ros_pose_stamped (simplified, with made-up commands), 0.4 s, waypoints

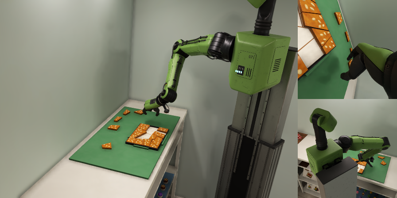R 113 -551 918, -46 -36 -82, 63 -78 -1, 34, tips 15 12 125, 15 80 126, 6 43 74, -10 40 66. Base. Camera 1215 577 1618, -64 -68 -36, -74 67 7
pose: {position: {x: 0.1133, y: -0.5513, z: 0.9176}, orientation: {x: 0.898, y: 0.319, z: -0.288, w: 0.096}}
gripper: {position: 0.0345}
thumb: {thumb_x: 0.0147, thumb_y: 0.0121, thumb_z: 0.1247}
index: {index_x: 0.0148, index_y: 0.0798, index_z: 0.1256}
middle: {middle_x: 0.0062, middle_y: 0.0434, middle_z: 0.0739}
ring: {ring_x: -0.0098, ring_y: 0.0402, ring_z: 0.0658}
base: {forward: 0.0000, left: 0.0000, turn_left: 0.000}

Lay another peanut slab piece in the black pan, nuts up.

pose: {position: {x: 0.2108, y: -0.6281, z: 0.9172}, orientation: {x: 0.903, y: 0.382, z: -0.170, w: 0.101}}
gripper: {position: 0.0296}
thumb: {thumb_x: 0.0149, thumb_y: 0.0157, thumb_z: 0.1247}
index: {index_x: 0.0149, index_y: 0.0752, index_z: 0.1255}
middle: {middle_x: 0.0062, middle_y: 0.0434, middle_z: 0.0747}
ring: {ring_x: -0.0098, ring_y: 0.0402, ring_z: 0.0666}
base: {forward: 0.0000, left: 0.0000, turn_left: -0.001}
